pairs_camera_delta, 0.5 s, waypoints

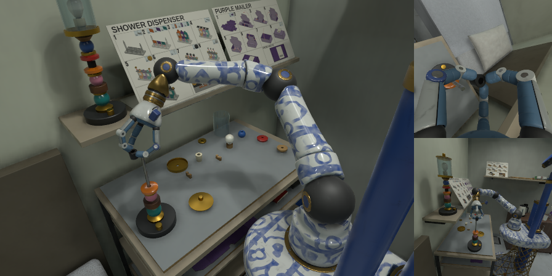R -208 43 713, -38 92 -9, -92 -37 10, 20, tips 0 -21 133, 12 7 129, -16 11 133. Base. Camera 734, -5 -84 -54

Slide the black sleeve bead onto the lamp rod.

position x=+10 y=+1 z=+0 rotation rx=-1.5 ry=-3.5 rz=-2.5 grip=-15 thumb thumb_x=+0 thumb_y=+5 thumb_z=-2 index index_x=+0 index_y=+0 index_z=+0 middle middle_x=+3 middle_y=-8 middle_z=-4 | base forward=+0 left=+0 turn_left=+0.0
